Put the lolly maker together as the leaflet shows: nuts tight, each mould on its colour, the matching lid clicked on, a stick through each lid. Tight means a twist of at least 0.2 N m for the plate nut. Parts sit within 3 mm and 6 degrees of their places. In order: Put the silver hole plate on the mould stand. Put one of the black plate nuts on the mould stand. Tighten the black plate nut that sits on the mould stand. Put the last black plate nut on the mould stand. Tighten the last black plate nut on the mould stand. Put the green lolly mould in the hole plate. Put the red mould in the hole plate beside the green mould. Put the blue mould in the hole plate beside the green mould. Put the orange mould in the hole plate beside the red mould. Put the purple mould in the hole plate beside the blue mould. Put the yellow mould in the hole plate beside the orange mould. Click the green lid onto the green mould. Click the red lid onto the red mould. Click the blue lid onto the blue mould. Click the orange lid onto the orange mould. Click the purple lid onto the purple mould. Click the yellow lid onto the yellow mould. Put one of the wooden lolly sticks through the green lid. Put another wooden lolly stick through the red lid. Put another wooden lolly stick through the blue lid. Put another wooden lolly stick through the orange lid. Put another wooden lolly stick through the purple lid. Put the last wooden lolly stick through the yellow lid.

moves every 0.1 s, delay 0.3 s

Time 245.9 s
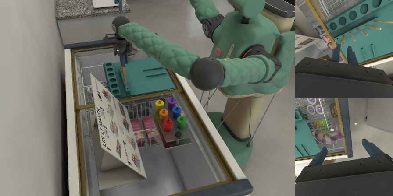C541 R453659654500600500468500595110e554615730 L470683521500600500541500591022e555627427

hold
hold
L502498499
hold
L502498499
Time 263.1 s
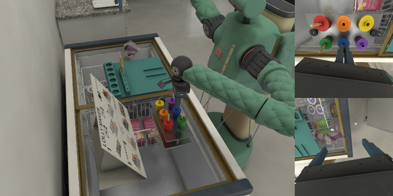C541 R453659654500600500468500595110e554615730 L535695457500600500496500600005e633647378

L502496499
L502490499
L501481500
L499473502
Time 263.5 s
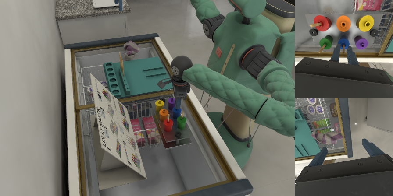C541 R453659654500600500468500595110e554615730 L535695457500600500496500600022e633647379

L492468510e483482507
L482468522e468475512
L474474533e456472516
L468481540e447474520
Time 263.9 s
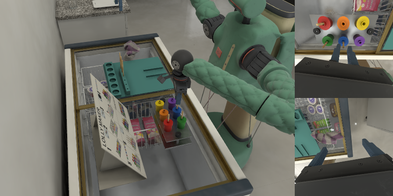C541 R453658654500600500468500595110e554615730 L533685458500600500496500600022e631643380

L466488542e445478522
L466492542e446481524
L466494541e447483526
L466496541e449485528
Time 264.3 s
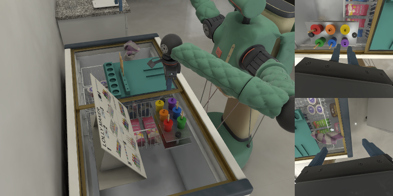C541 R453659654500600500468500595110e554615730 L522677472500600500496501600022e617634385

L465496543e447487531
L466496542e450489532
L465496542e451490534
L465497542e452492536
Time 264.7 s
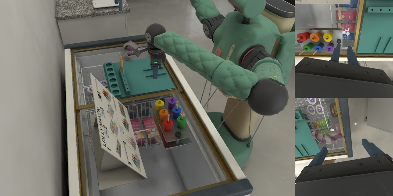C541 R453659654500600500468500595110e554615730 L507675490501600499496501600022e596626396

L466497542e454494537
L466496543e455496539
L466496542e457498540
L466498542e458499542
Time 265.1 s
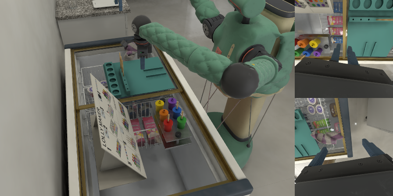C541 R453659654500600500468500595110e554615730 L491674510501600499496501600022e573620414

L465502542e459502543
L465506541e460505544
L471511535e466508538
L479516526
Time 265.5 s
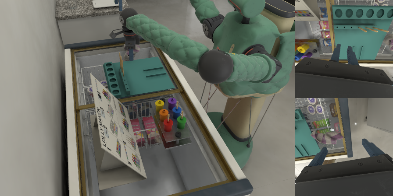C541 R453659654500600500468500595110e554615730 L476674528501600500496500600022e557618431

L488517515
L495513506
L499507501
hold
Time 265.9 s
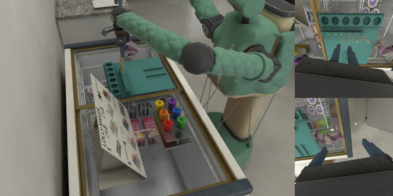C541 R453659654500600500468500595110e554615730 L466680540501600499496501600022e547621442

hold
hold
hold
hold
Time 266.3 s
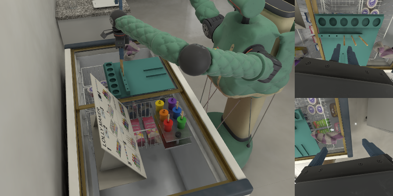C541 R453659654500600500468500595110e554615730 L465683540500600500496500600022e546622443

L502499499
hold
L502498499
hold
hold
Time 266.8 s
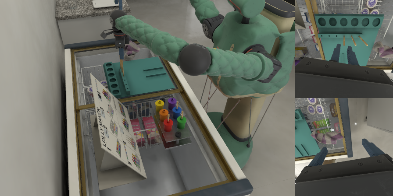C541 R453659654500600500468500595110e554615730 L465683540500600500496500600022e546622442

L502505500
L502512500
L501520499
L501522499
L501520499e493511503
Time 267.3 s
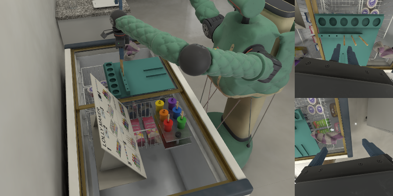C541 R453659654500600500468500595110e554615730 L466684540500600500496500600022e546623442

L502512500
L502505500
hold
hold
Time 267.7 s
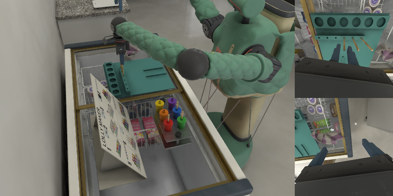C541 R453659654500600500468500595110e554615730 L465693540500600500496500600022e545626442

hold
L501498499500500500478
hold
hold
hold
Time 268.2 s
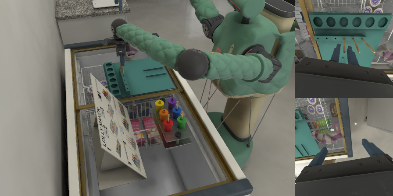C541 R453659654500600500468500595110e554615730 L466694540500600500496500600022e544626442

hold
hold
L502496499
L502490499
L501481499
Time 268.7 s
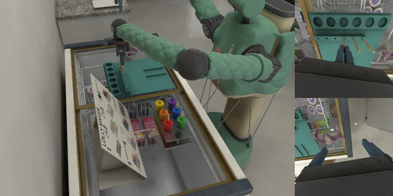C541 R453659654500600500468500595110e554615730 L466694540500600500496500600005e544626442

L501472499
L505466493
L512464482e512487492
L520466470e520489480
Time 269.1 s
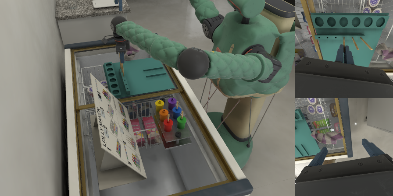C541 R453659654500600500468500595110e554615730 L466689540500600500496500600005e545625442

L526472461e526493471
L528481456e528499468
L528484454e530501467
L529485453e532502466
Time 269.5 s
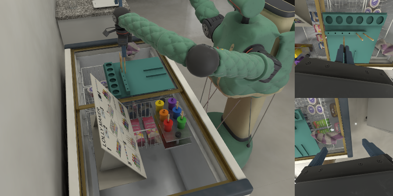C541 R453659654500600500468500595110e554615730 L472674529500600500496500600005e555618433

L530487455e532504467
L530487454e533505469
L530487453e535507469
L530487452e536508470
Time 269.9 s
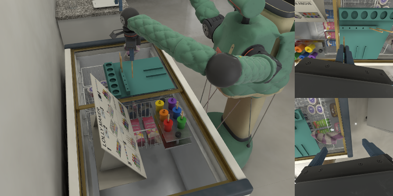C541 R453659654500600500468500595110e554615730 L482669513500600500496500600005e566618421

L530488453e536508472
L530488453e537509473
L530489453e537511475
L531490452e538513476
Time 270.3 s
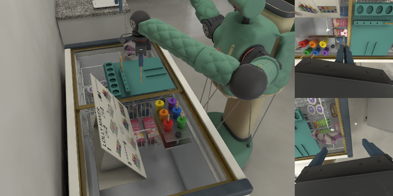C541 R453659654500600500468500595110e554615730 L496664491500600500496500600005e587620404

L530491453e537514478
L530494453e538515479
L530500453e538518480
L526507459e533518483
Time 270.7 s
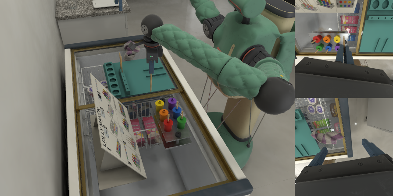C541 R453659654500600500468500595110e554615730 L506660474500600500496500600005e600624395

L520514469
L512515482500500500500
L506513491
L503507497
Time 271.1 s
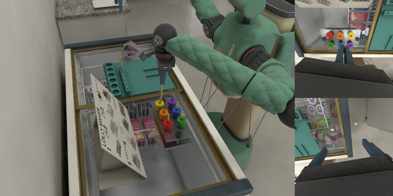C541 R453658654500600500468500595110e554616730 L517662456500600500496500600005e618631387

hold
hold
L501499499
hold
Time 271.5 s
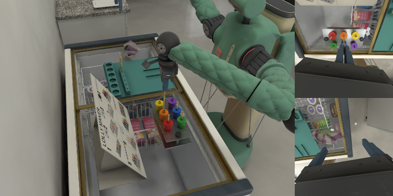C541 R453659654500600500468500595110e554615730 L519667453500600500496500600005e622635384

hold
L503504500
L504510500
L503516499
L502521499
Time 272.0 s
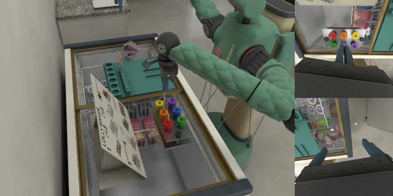C541 R453659654500600500468500595110e554615730 L519667452500600500496500600005e622635384

L501531499e498510497
L501541500e497512497
L501542500
L502538500
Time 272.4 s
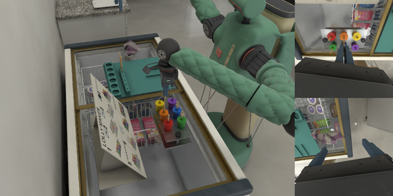C541 R453659654500600500468500595110e554615730 L519677452500600500496500600005e623639382

L502527499
L502517499
hold
L501501500
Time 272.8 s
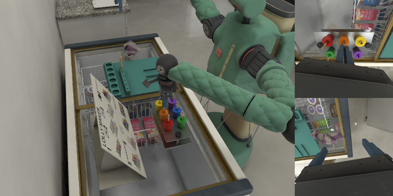C541 R453659654500600500468500595110e554615730 L519693453500600500496500600005e623645381

L501500500
hold
L501500499500500500517
hold
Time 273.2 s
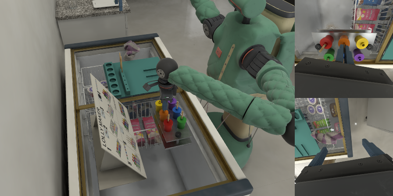C541 R453659654500600500468500595110e554615730 L519695453500600500496500600005e623646380

hold
hold
hold
hold
L501497500
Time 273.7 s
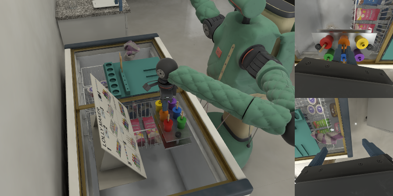C541 R453659654500600500468500595110e554615730 L519695452500600500496500600022e623646380

L501492500
L501485500e496492503
L501474501e496488504
L499465504e493486505
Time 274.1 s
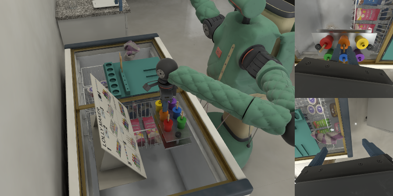C541 R453659654500600500468500595110e554615730 L519694453500600500496500600022e623646381

L492464515e481482509
L484466528e466478515
L477476541e456477519
L473485547500499500500e450479523
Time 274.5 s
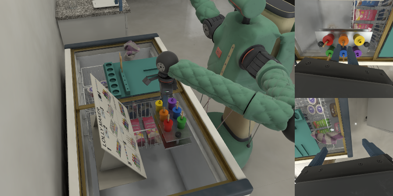C541 R453659654500600500468500595110e554615730 L519685453500600500496500600022e623642382

L471491550e448480526
L472494551e448483528
L472497550e448486530
L472497550e450488531
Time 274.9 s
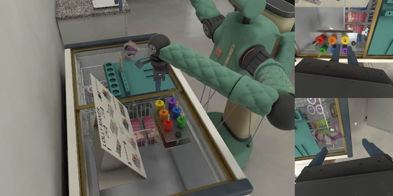C541 R453659654500600500468500595110e554615730 L510675468500600500496500600022e608632389

L472497550501499501500e451489534
L471497551e451490537
L472497549e453492538
L472497549e454493540
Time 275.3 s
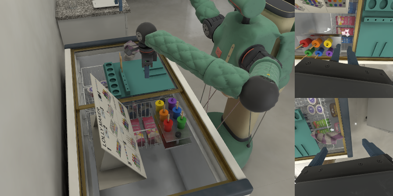C541 R453659654500600500468500595110e554615730 L496674492500600500495500600022e583623405

L472497549500499500500e455495542
L471498551e456496545
L471499551e457499546
L471500550e459501547
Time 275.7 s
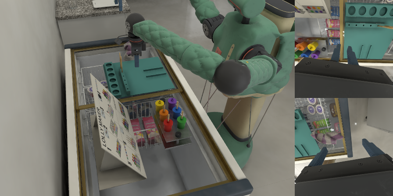C541 R453659654500600500468500595110e554615730 L486673511500600500495500600022e570620416

L472504549501499501500e462503546
L474509547e464506546
L479515538
L485519526
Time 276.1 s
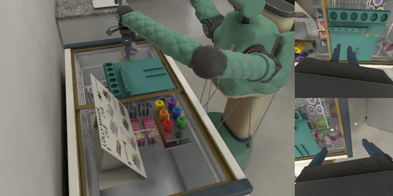C541 R453659654500600500468500595110e554615730 L472673535501600500494501600022e551618439

L493517513
L498511504
hold
hold
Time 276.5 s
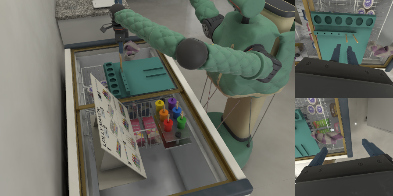C541 R453659654500600500468500595110e554615730 L464679549501600500493500600022e543620449

hold
L501499500
hold
hold
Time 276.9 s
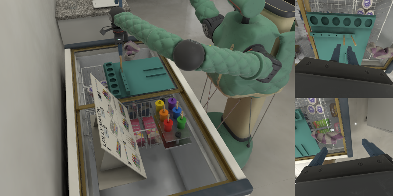C541 R453659654500600500468500595110e554615730 L463682550500600500493500600022e542622450

L502505499
L502511500
L501520500
L501522500e492512504
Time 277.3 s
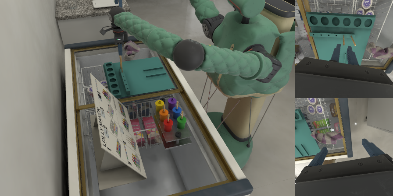C541 R453659654500600500468500595110e554615730 L463683550500600500493500600022e541622450

L502520499
L502512499
hold
L501500500
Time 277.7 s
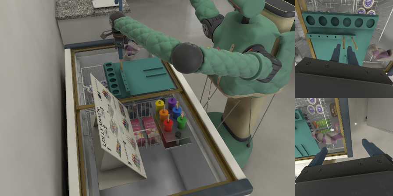C541 R453659654500600500468500595110e554615730 L463691550500600500493500600022e540625450

hold
hold
L501499499500500500478
hold
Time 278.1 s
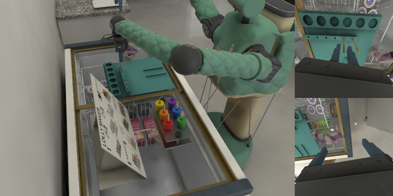C541 R453659654500600500468500595110e554615730 L463694550500600500493500600022e540626450

hold
hold
hold
hold
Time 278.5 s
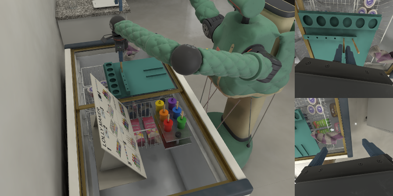C541 R453659654500600500468500595110e554615730 L463694550500600500493500600005e540626450

L502497499
L502492499
L502486499
L501477500
L503469498
L511464489e509486497
